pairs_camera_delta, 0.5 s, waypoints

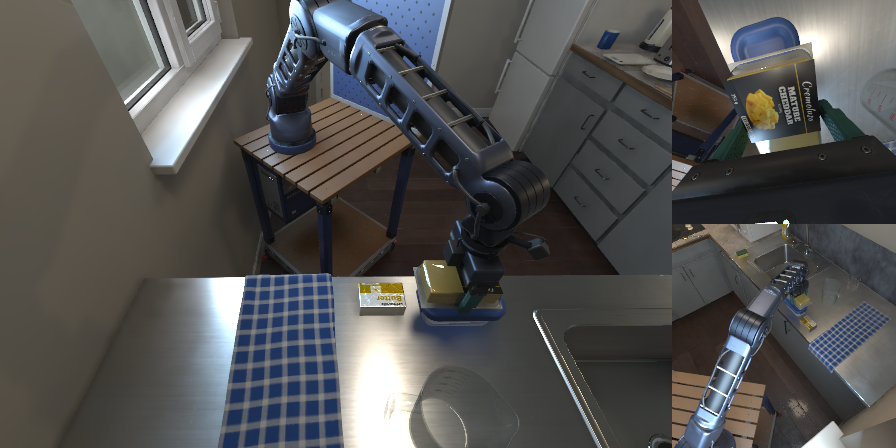R 233 115 576, -1 69 73, -1 73 -69, 92. Camera 619, 0 -69 -72

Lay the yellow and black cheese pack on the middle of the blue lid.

position x=+28 y=+11 z=+22 rotation rx=-0.1 ry=-0.4 rz=-0.5 grip=-5
